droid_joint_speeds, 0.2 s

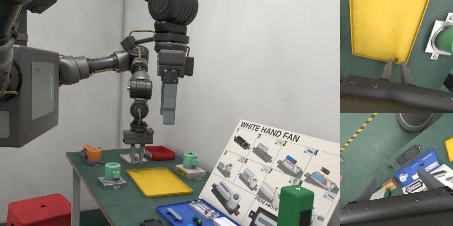R joints -34 141 42 97 -79 39 134, 497 -393 330, 0 0 -100, 0 100 0, 110. L joints 108 28 -126 124 -58 -1 -71, 429 216 51, -1 0 -100, -95 -32 1, 22. Torso joints 686. Camera 454 -1014 414, 8 99 -13, 100 -7 6

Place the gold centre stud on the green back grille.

[-0.01, 0.02, 0.00, -0.01, 0.00, 0.00, 0.00, 0.00, -0.02, 0.01, -0.01, -0.03, 0.01, 0.00, -0.04, 0.80, 0.000]
